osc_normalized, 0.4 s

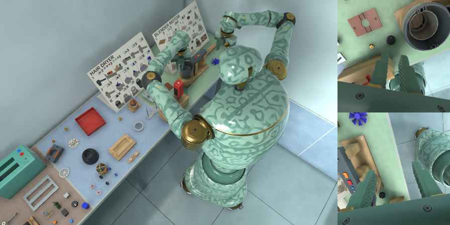R 399 -283 1046, 0 0 -100, -99 -14 0, 58. L 501 -49 996, 1 1 -100, -50 -86 -1, 18. Base. Camera -185 541 2029, 41 -29 -86, -63 -78 -4

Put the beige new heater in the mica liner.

[0.000, 0.000, 0.000, 0.000, 0.000, 0.000, -0.05, -0.164, 0.664, -0.059, -0.009, -0.004, 0.032, 0.68, 0.000, 0.000, 0.000]
